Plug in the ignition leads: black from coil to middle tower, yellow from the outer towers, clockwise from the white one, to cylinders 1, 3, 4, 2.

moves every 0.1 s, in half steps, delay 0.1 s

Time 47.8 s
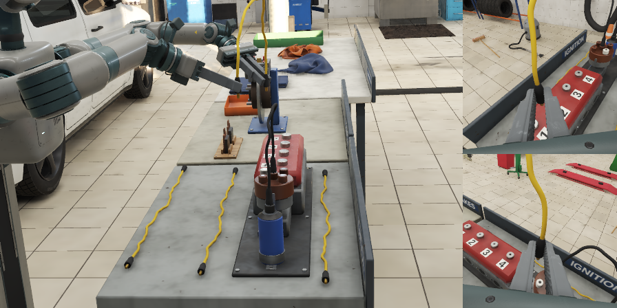C517 R498598678582548533537500407014e406572579 L519617781554548431421500438014e412586876

R505606487e505562493 L516572514
R509612489 L519578510
R517610490 L525578505
R527610493 L530576497
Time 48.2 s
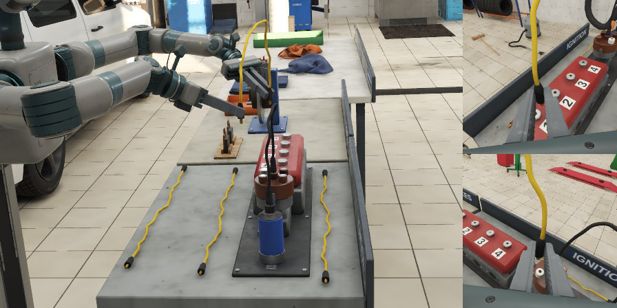C517 R499614676582548533537500407014e407580578 L522627783554548431421500438014e413590875

R538604496e521566512 L535570488
R542586501 L536558482
R543564505 L534544476
R537542508 L528532477
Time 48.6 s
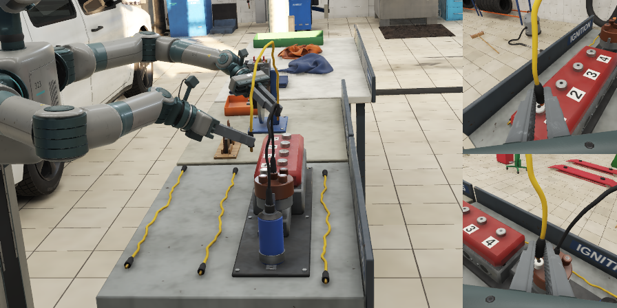C517 R506633676582548533537500407014e411593580 L529641781554548431421500438014e420597871

R531526509500500500500 L520520476
R519512506 L512510485
hold
hold
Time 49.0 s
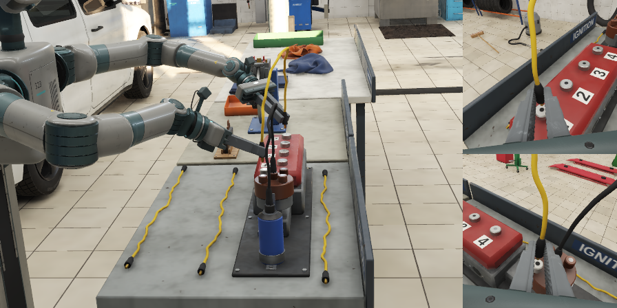C517 R511638677581548533537500407014e413596582 L533645778554548431421500438014e424598868

hold
hold
hold
hold
